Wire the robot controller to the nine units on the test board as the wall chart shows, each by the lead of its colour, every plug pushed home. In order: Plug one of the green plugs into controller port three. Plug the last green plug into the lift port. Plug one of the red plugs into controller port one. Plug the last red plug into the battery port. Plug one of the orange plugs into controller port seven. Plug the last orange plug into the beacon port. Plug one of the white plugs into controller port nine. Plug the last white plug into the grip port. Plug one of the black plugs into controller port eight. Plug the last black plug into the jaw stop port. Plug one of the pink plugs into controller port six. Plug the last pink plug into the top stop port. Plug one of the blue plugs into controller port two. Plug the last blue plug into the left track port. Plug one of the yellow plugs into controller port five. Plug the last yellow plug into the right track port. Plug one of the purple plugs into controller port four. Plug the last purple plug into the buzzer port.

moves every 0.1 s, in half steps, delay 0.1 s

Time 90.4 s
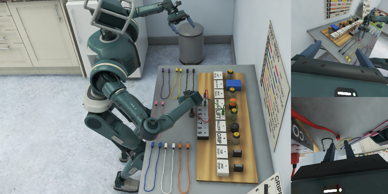C542 R518815584479567571404501471026e475771495 L533767686542540419411500454110e436760737

R498522507
R501514502
R500508500
hold
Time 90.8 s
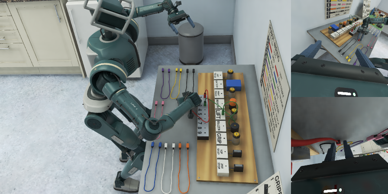C542 R517819586478567571404501470025e476773496 L533767686542540419411500454110e436760737

hold
R500500500500500500475
hold
hold
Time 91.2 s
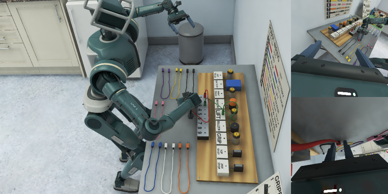C542 R517820586479567571404501471022e476773496 L533767686542540419411500454110e436760737

hold
hold
R502504499
R502508499
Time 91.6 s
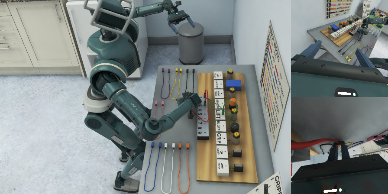C542 R517820586479567571404501471012e476773496 L533767686542540419411500454110e436760737

hold
R500508500
hold
hold
R502488501495498495500
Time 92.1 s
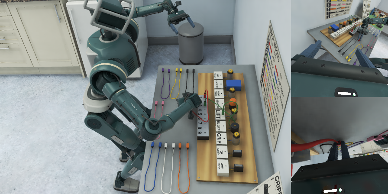C542 R517820586478566572405501470012e476774496 L533767686542540419411500454110e436760737

R505464505489494490500
R511438510483488482500e532452504
R518424512476480473500e545438513
R536420517470474466500
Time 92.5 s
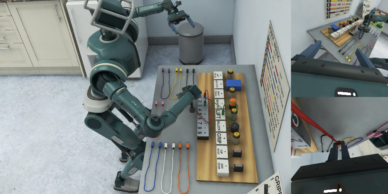C542 R519811587481574564407507464012e479769497 L533767686542540419411500454110e436760737

R551416522467472461500
R562414525466470457500
R569418525464470456500
R575424526464470456500
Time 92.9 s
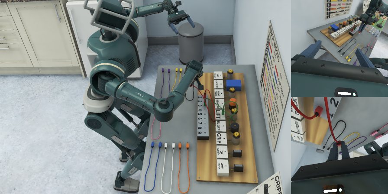C542 R530794591493591541421520443012e492754505 L533767686542540419411500454110e436760737

R582430528464470456500
R591448532464468458500
R598470534464468458500
R605488536464470456500
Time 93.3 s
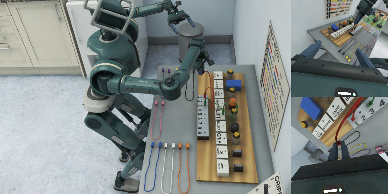C542 R548781597515597517443523421012e501738522 L533767686542540419411500454110e436760737

R607502536465470453500
R597530532465470455500
R583556526465468455500
R551574513469472461500
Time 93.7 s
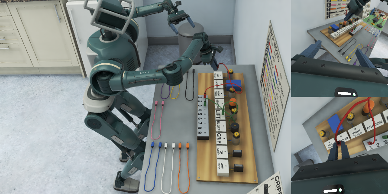C542 R569784604543590498468514406012e505733541 L533767686542540419411500454110e436760737

R521578503474476465500
R503572497481480474500
R499558496485486481500
R499542498491494490500
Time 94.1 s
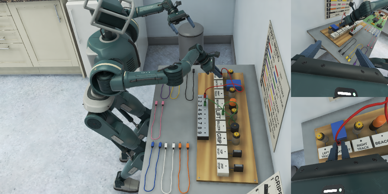C542 R573798605563577492485502401012e506739545 L533767686542540419411500454110e436760737

R499534498497498497500
R499520498
hold
hold
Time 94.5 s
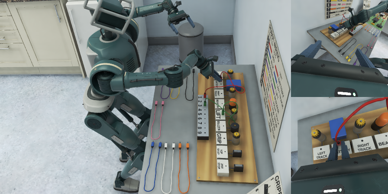C542 R573804605565575491487499401012e506742546 L533767686542540419411500454110e436760737

R500500500
hold
hold
R502508499
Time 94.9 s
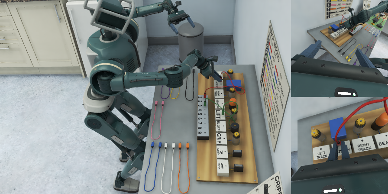C542 R573804605565575491487499401012e506742546 L533767686542540419411500454110e436760737

R502516499
R502518499
R500512500
R500510500
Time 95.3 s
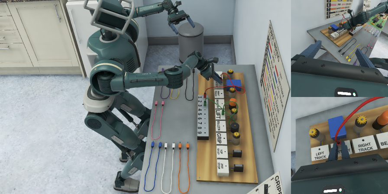C542 R574807604565575491487499401012e506743546 L533767686542540419411500454110e436760737

R501512502
R500510500
hold
hold
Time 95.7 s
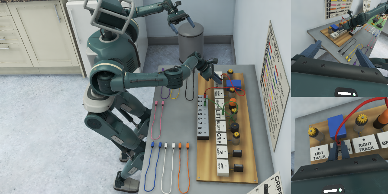C542 R573808605565575491487499401012e506744546 L533767686542540419411500454110e436760737

hold
hold
R500514500
R500520500
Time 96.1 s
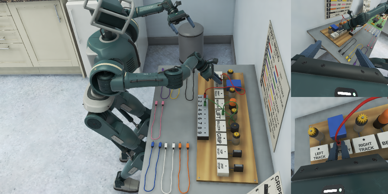C542 R573808605566575491487499401012e506744546 L533767686542540419411500454110e436760737

R500524500
R502524499
R500518500
R500516500
R500508500
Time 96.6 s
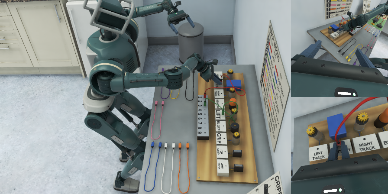C542 R573809605566574491487499401012e506745547 L532767686542540419411500454110e436760737

R500498500
R500496500
hold
hold
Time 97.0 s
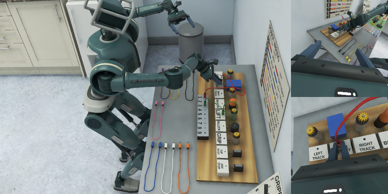C542 R573809605565575491487499401012e506745546 L533767686542540419411500454110e436761737

R500496500502500499515
R498494501502500499511
R490486501500500500500
R482472503
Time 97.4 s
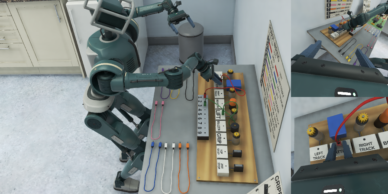C542 R573809604565575492487500401025e506745546 L533767686542540419411500454110e436760737

R474454503501502502500
R466440503505506505504
R457426503513512511500
R448418499524520519500
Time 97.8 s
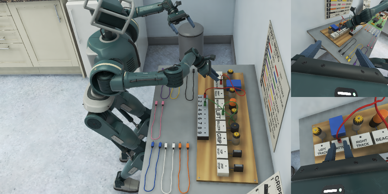C542 R568800605564576492485501401027e506739543 L533767686542540419411500454110e436760737

R434428478527526524500
R421452452529528525500
R418478433529526525500
R421494420529526525500
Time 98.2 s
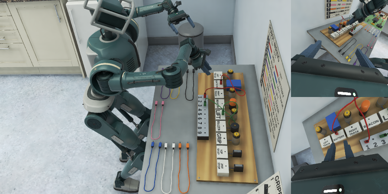C542 R555785601552586497469516406027e504733533 L533767686542540419411500454110e436760737

R430506409529528525500
R445512401529528525500
R458516395529526525500
R467518391529526525500
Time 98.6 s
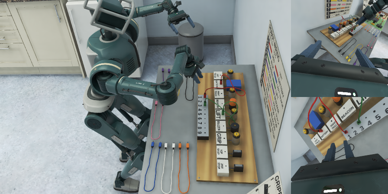C542 R540785583537592508448528419027e495736509 L533767686542540419411500454110e436760737

R471518390529528525500
R471516392527526524500
R472516394527526524500
R471516392529526523500
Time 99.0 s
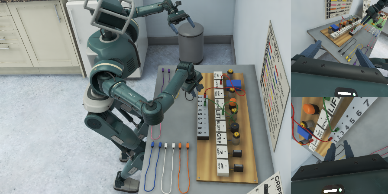C542 R534788561524595522429533437027e478742489 L533767686542540419411500454110e436760737

R473516391529526523500
R474516393529526523500
R474516393529526523500e421500467
R472514396529524523500
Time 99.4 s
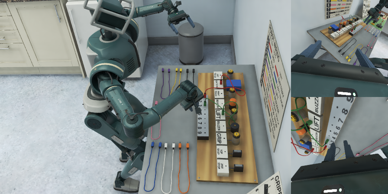C542 R527792539514591538414531459027e458746477 L533767686542540419411500454110e436760737

R472514396527524524500
R472516396527524524500
R474516393527526524500
R474518393528526521500
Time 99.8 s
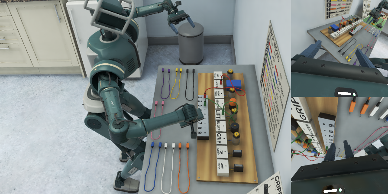C542 R521795517508584554404522481027e445746473 L533767686542540419411500454110e436761737

R473528399528526521500
R475544413526524522500
R483560444522520519500
R491566475516516514500
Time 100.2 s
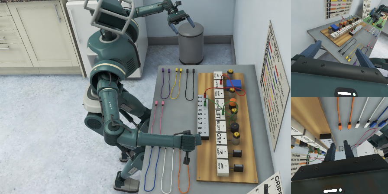C542 R515800496507572569400508502027e440747472 L533767686542540419411500454110e436761737

R497546495508508508500
R498516501503502503500
hold
hold
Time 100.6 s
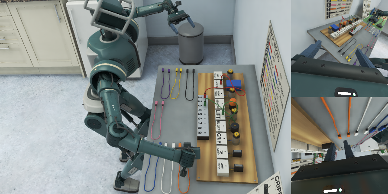C542 R514809493507567574400501509027e442751473 L533767686542540419411500454110e436761737

R504518538498498501503e504496501
R507534573496498501500
R504540571498498501495
R501534541
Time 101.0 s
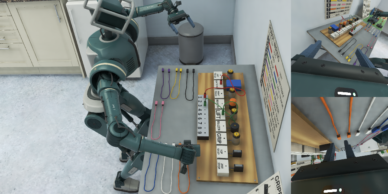C542 R515813500507567574400500508030e443751473 L533767686542540419411500454110e436760737

R501528518
R502522508
R501516502
hold
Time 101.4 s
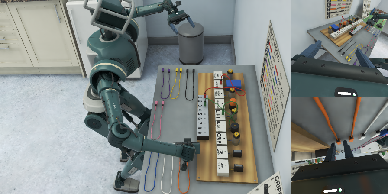C542 R515819506506568573400500508025e444753474 L533767686542540419411500454110e436760737

R499502498
R499502498500500500475
hold
hold
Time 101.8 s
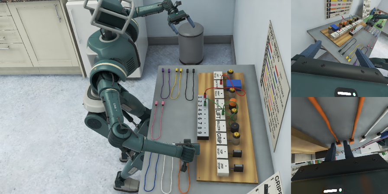C542 R515820506506568573400500508022e444753474 L533767686542540419411500454110e436760737

hold
hold
hold
R503482503495496497500
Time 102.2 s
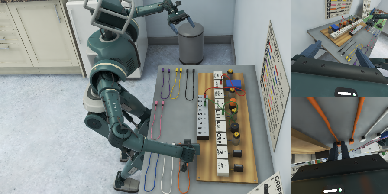C542 R515820506506568573400500508012e444753474 L533767686542540419411500454110e436760737

R506462507490492492500
R506450509480486487500
R507450511471480483500
R512446515463472477500
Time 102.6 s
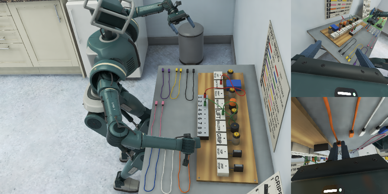C542 R516813507506574566400507500012e443750473 L533767686542540419411500454110e436760737

R520442520457468472500
R523440525455466471500
R526440528455466471500
R527442532455466471500
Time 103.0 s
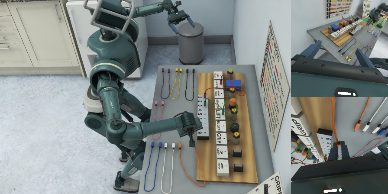C542 R520801512510590542406523473012e443746473 L533767686542540419411500454110e436760737

R530446534455468471500
R535452538454466469500
R538460544454466469500
R544474548453466469500e558486518
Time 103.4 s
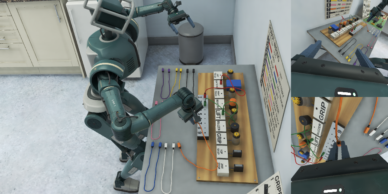C542 R527790519523596515422528444012e449743474 L533767686542540419411500454110e436760737

R546486550453466469500
R546502550455466471500
R544518548455466471500
R533536533457470472500
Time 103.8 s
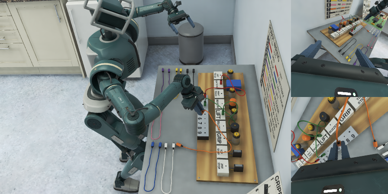C542 R537788529542590492444519419012e462742479 L533767686542540419411500454110e436760737

R522548519459472471500
R508550506467474476500
R501546502475478482500
R499538498485488490500
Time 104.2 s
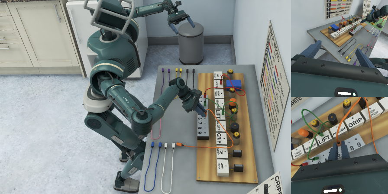C542 R540797533560577479464503407012e468746482 L533767686542540419411500454110e436760737

R499532498
R499518498
hold
hold
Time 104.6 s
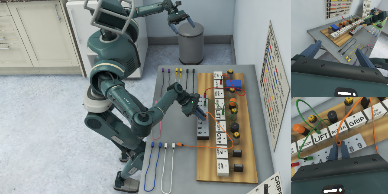C542 R540803533563574478467500406012e468749482 L533767686542540419411500454110e436760737

hold
R500506500
R500514500
R500516500498500501500
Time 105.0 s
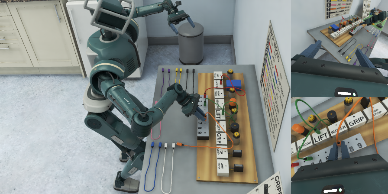C542 R540803533563574478467500406012e468749482 L533767686542540419411500454110e436760737

R500512500
R498512501
R498512501
R500508500
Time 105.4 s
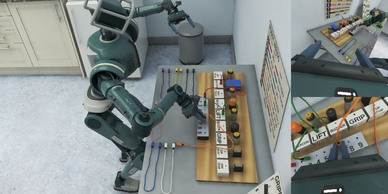C542 R540806533563574477467499406012e468751483 L533767686542540419411500454110e436760737

hold
hold
hold
hold
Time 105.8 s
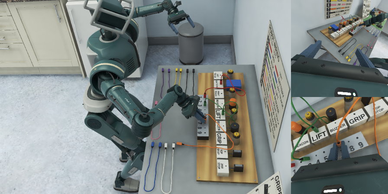C542 R540806533563574477467499406012e469751483 L533767686542540419411500454110e436760737

hold
R500514500
R500524500
R500526500
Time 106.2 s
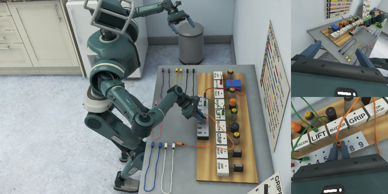C542 R540807533563574477467499406012e469751483 L533767686542540419411500454110e436760737

R500526500
R500522500
R500518500
R499508498
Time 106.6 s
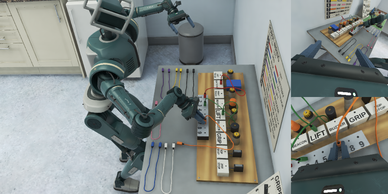C542 R540809533564573477467499406012e469752483 L532767686542540419411500454110e436760737

R499498498
R500496500
hold
hold
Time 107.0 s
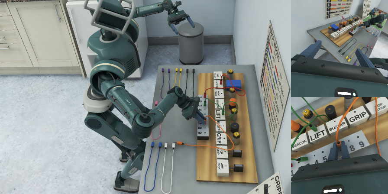C542 R540809533563574477467499406012e469752483 L533767686542540419411500454110e436761737

hold
R500498500499500498514
R500498500499500498511
hold
hold
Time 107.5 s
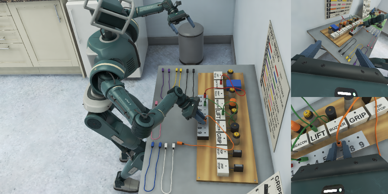C542 R540808533564574477467499406023e469752483 L533767686542540419411500454110e436760737

R494494502
R488482503
R481468505
R475456507501500502500
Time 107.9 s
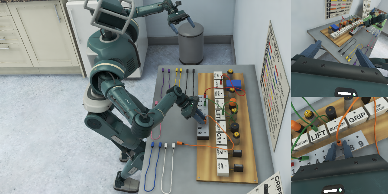C542 R539807533563574477467499406023e468751483 L533767686542540419411500454110e436760737

R471452508503500510504
R473454509508500523500
R474454505514502536500
R471450499516502545500
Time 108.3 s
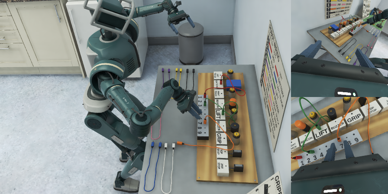C542 R534798535558579479467499406027e467747481 L533767686542540419411500454110e436760737

R465456486518500551500
R460476465519500555500
R460498444521500556500e474486486 Le502500499
R467514436521500556500
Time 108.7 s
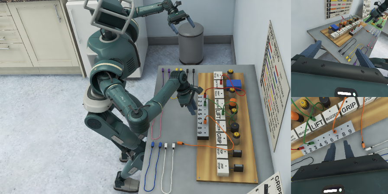C542 R527789532527596490466499406027e465741480 L533767686542540419411500454110e436760737

R470524433522500558500
R471528435521500556500
R471532435519500557500
R474536439519500557500
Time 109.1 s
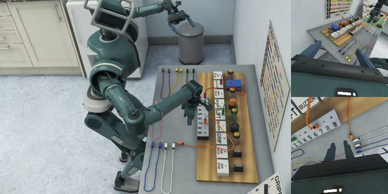C542 R520793518487599506466501406027e463741479 L533767686542540419411500454110e436761737

R478542450518500553500
R483548465517500549500
R489550480513500542500
R493550489511500532500
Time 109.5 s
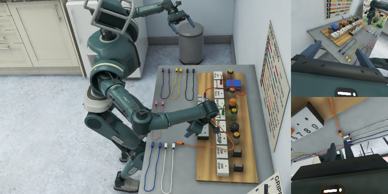C542 R515802508451585519466501406027e470746483 L533767686542540419411500454110e436761737

R497538495506500521500
R498520499503500510500
hold
R500500500
